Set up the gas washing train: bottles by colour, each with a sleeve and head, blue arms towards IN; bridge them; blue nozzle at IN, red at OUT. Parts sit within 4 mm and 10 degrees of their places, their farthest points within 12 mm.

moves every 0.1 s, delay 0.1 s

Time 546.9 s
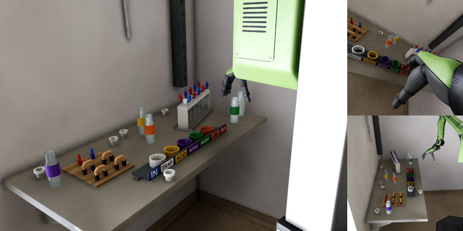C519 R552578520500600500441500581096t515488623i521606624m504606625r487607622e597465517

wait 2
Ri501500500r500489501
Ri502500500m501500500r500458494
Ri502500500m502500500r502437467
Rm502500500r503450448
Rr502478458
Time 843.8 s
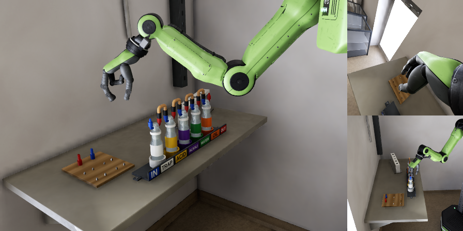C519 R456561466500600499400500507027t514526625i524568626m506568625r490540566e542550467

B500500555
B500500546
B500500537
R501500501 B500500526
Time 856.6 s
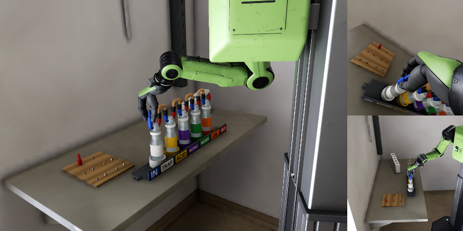C519 R476590503501600505430498571019t515530625i523563625m506565625r490542557e565553497

R500497500500501500500i500502501r500499506
R500489500499506500500r500499505
R500481500499511501500i500499500m501499500r500499504
R500477500498515501500
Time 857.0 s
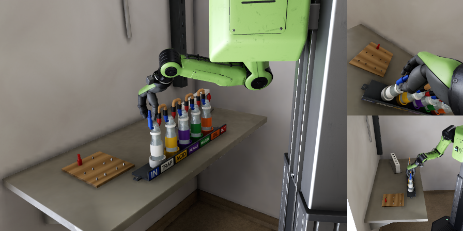C519 R476587503501600504434498575024t515528625i523566626m506566625r490541564e564553498

R499477500497516501500
R496478501498514501500
R491483502499509501500t500498500i500503500m500503500
R480494504499501500500
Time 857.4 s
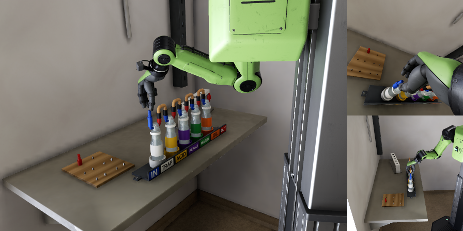C519 R475578503500600500451500587023t515527625i523566625m507566625r490540566e556555498

R469507505500493500500
R460518507500488500500
R455524508500486500500
R452526508500486500500
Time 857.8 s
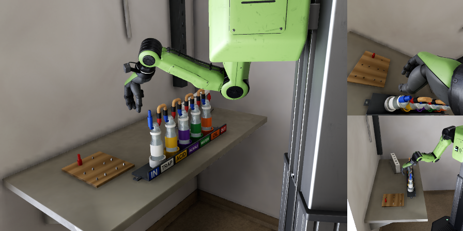C519 R461582505500600499442501582028t515526625i523568625m507569625r490540566e546559494

R452526508501487501500
R452526509501488501500
R452527509500489501500
R452527508500491501500
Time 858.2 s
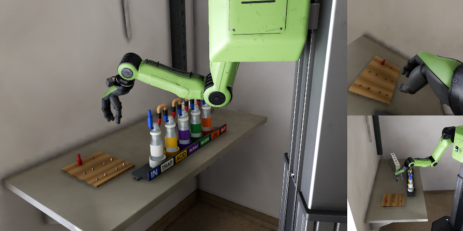C519 R438594508501600500427501569028t515526625i523568625m507569625r490540566e528563486

R452527508500491501500
R453526509501492501500
R454526509501492501500
R457524508500493501500
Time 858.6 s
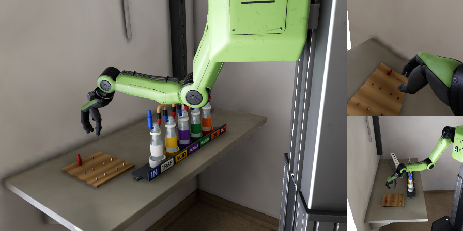C519 R418606511500600500419501559028t515526625i523568625m507569625r490540566e510560481

R462521507500494500500
R470516506500496501500
R480511504500497501500
R491506503
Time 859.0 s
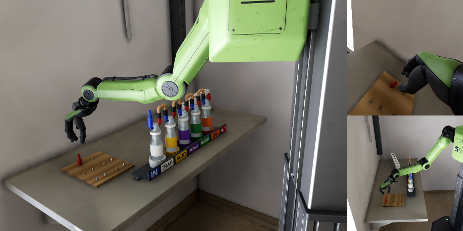C519 R405613512500600499416501554028t515526625i523568625m507569625r490540566e496553480

hold
hold
hold
R501501500
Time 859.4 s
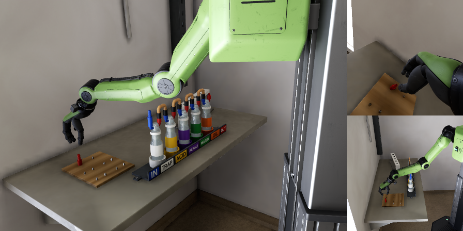C519 R405613513500600500416500554028t515526625i523568625m507569625r490540566e495552480

R500507500e501507500
R500514500e501515500
R500520500e500521500
R500519500e501521500
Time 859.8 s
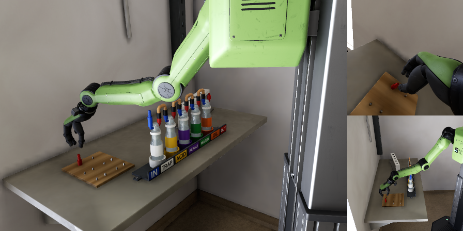C519 R405619513500600500416500554028t515526625i523568625m507569625r490540566e495557480

R500513500e501515500
hold
hold
hold
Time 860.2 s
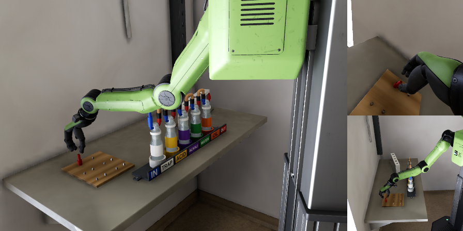C519 R405622513500600500416500554028t515526625i523568625m507569625r490540566e495561480

hold
hold
R500510500500499500500t500503500m500499500
R500519500500498500500t500507498i500498499m500497499r500500499
R500523500500498500500t500501500i500498500m500498500r500500501
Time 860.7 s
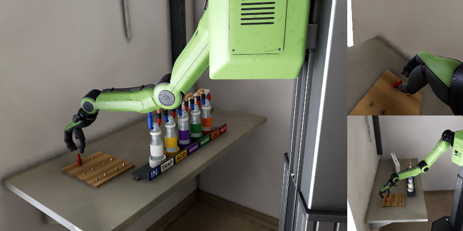C519 R405625513500600500415500553026t515527625i523568625m507568625r490540566e494560480

R499521500
R500518500500499500500r500500501
R500514500500499500500
hold
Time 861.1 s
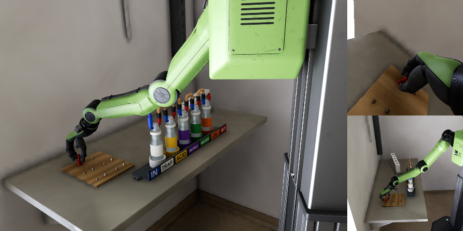C519 R405632513500600500414500552024t515528624i523567625m507567625r490540567e491559479

R500502500
hold
Rt500505500i500497500m500496500
Rt500506500i500496500m500495500
Ri500496500m500495500
